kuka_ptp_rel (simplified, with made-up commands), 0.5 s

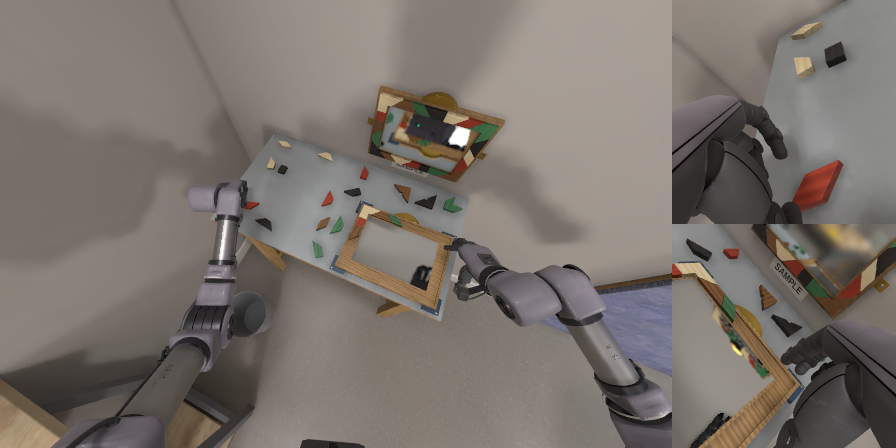R joints -7 56 128 -141 72 -148, 396 -305 140, 0 0 -100, 100 0 0, 96, tips 15 -12 123, 26 105 124, 5 106 125, -16 106 122, -40 102 103. L joints 25 10 77 6 -65 6, 619 366 37, 0 0 -100, -99 -14 0, 24, tips 15 -19 109, 23 -73 110, 5 -44 74, -11 -40 66, -27 -37 59. Torso joints 529. Base. Head 4 65. Camera 220 4 759, 42 3 -91, 7 -100 0

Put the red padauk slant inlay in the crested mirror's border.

L: PTP_REL {A1 0.09, A2 -1.73, A3 -5.52, A4 -1.94, A5 5.32, A6 0.59}
L: GRIP(14.1)
L: SET_thumb({thumb_x 0.1, thumb_y -2.8, thumb_z 0.1})
L: SET_index({index_x -1.1, index_y 7.5, index_z 0.0})
